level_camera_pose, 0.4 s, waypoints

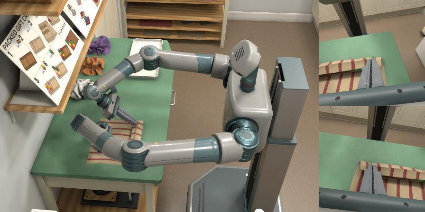R -148 1350 1312, 71 70 -7, -10 0 -100, 2. L -169 1348 1112, 72 69 -8, -10 0 -99, 2. Base. Camera 2195, -1 69 73, 100 2 0
R463837578571570493490500400002 L458837528572569492490500401002 B500500500

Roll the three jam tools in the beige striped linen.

R461839578571570493490500400040 L456838528572569493490500401040
